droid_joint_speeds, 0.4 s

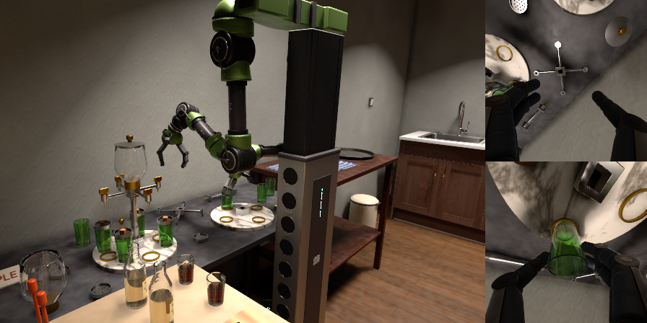R joints -67 -13 105 -42 -101 -50, 295 29 99, 29 18 -94, -50 87 2, 45, tips 0 -32 145, 12 30 146, -12 31 147. L joints -2 -12 132 -23 -87 -148, 413 251 256, 0 0 -100, 82 58 0, 79, tips 0 49 146, 12 -47 147, -12 -47 147. Torso joints 770. Base. Camera -770 1061 608, 67 -71 -23, -72 -69 2

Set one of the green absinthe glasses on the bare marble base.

[0.01, -0.01, 0.07, -0.01, -0.04, -0.04, 0.61, 0.000, -0.038, 0.007, 0.000, 0.032, 0.007, 0.000, 0.035, 0.008, 0.00, 0.00, 0.00, 0.00, 0.00, 0.00, 0.37, 0.000, 0.000, 0.000, 0.000, 0.000, 0.000, 0.000, 0.000, 0.000, 0.000, 0.000, 0.000, 0.000]
